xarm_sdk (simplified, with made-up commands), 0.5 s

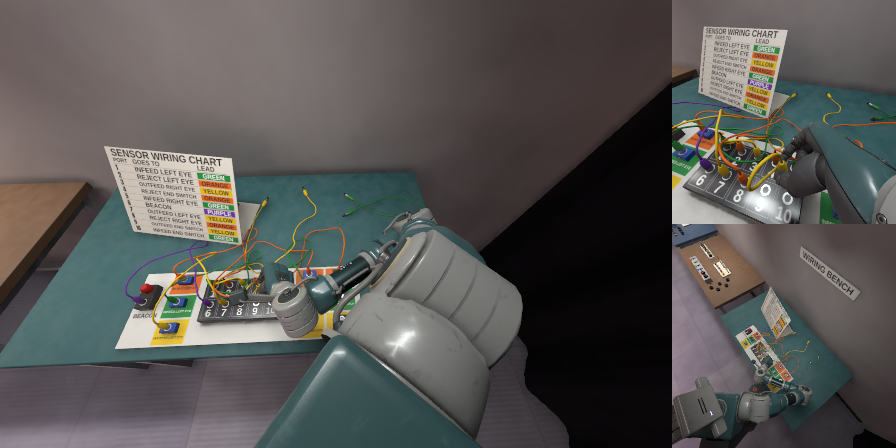R 385 -104 114, 44 37 -82, 64 -77 0, 2, tips 13 35 124, 16 59 125, 7 45 63, -10 43 56, -22 42 50. Base. Head -53 55. Camera 95 -61 706, 35 -46 -82, -80 -61 0
arm.set_servo_cartesian([385.5, -103.8, 113.6, -179.9, -35.3, 39.8])
arm.set_gripper_position(15)
arm.move_thumb(12.9, 35.5, 124.0)
arm.move_index(16.1, 59.1, 124.9)
arm.move_middle(6.9, 45.2, 62.9)
arm.move_ring(-10.2, 43.4, 55.9)
arm.move_little(-22.1, 42.3, 50.5)
base.move(0.0, 0.0, 0.0)
head.move(-52.7, 54.8)

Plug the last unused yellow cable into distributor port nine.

arm.set_servo_cartesian([394.7, -78.0, 106.3, -176.2, -35.4, 39.5])
arm.set_gripper_position(0)
arm.move_thumb(14.7, 47.2, 120.3)
arm.move_index(17.3, 47.8, 121.0)
arm.move_middle(6.9, 45.2, 63.0)
arm.move_ring(-10.4, 42.8, 55.7)
arm.move_little(-21.5, 41.8, 50.9)
base.move(0.0, 0.1, 0.0)
head.move(-52.7, 54.7)
